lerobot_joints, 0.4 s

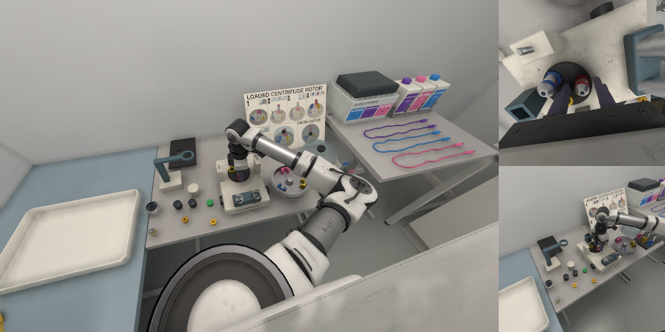R joints 73 78 -90 114 -101 95 140, 672 -119 870, 0 0 -100, -99 16 0, 44. Torso joints 663. Base. Head -17 50. Camera 243 -23 1450, 61 -19 -77, -30 -95 0
{"j1.pos": 73.1, "j2.pos": 77.8, "j3.pos": -89.9, "j4.pos": 114.3, "j5.pos": -101.3, "j6.pos": 95.0, "j7.pos": 139.7, "grip.pos": 40, "t1.pos": 663.4, "forward.pos": 0.0, "left.pos": 0.0, "turn_left.pos": 0.0, "pan.pos": -17.3, "tilt.pos": 50.4}

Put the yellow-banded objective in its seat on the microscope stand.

{"j1.pos": 72.3, "j2.pos": 80.8, "j3.pos": -85.6, "j4.pos": 115.6, "j5.pos": -96.7, "j6.pos": 97.8, "j7.pos": 139.1, "grip.pos": 40, "t1.pos": 663.5, "forward.pos": 0.1, "left.pos": 0.0, "turn_left.pos": 0.0, "pan.pos": -17.2, "tilt.pos": 50.4}
